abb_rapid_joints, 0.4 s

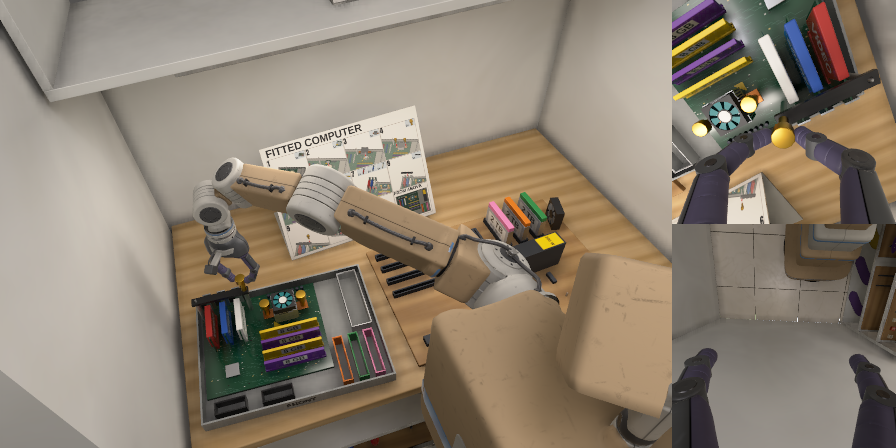R joints 153 3 -146 68 -85 72 35, 403 -243 379, 0 0 -100, 0 100 0, 126, tips 0 -74 146, 0 74 147. L joints 64 146 -143 46 -43 61 -21, -376 616 139, 0 0 -100, -88 47 0, 18, tips 0 17 146, 0 -18 145. Torso joints 478. Base. Camera -286 -103 1006, 14 67 -73, 95 -29 -9
T_ROB_R: MoveAbsJ [152.5,2.9,-146.5,68.3,-84.7,72.3,34.7], vmax, fine, tool0;
T_ROB_R: g_MoveTo 126.1;
T_ROB_R: Set_thumb [0.0,-74.4,146.1];
T_ROB_R: Set_index [0.0,73.6,146.7];
T_ROB_L: MoveAbsJ [64.5,145.6,-143.0,45.8,-43.2,60.7,-21.5], vmax, fine, tool0;
T_ROB_L: g_MoveTo 18.3;
T_ROB_L: Set_thumb [0.0,17.1,145.8];
T_ROB_L: Set_index [0.0,-17.9,145.5];
Set_torso [478.3];
Set_base [0.0,0.0,0.0];

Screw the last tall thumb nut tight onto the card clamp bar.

T_ROB_R: MoveAbsJ [152.4,3.0,-146.3,68.3,-84.7,72.1,34.7], vmax, fine, tool0;
T_ROB_L: MoveAbsJ [64.1,145.9,-142.3,46.9,-42.8,59.6,-70.3], vmax, fine, tool0;
T_ROB_L: g_MoveTo 3.4;
T_ROB_L: Set_thumb [0.0,8.3,142.7];
T_ROB_L: Set_index [0.0,-3.7,140.1];
Set_base [0.0,0.1,0.0];
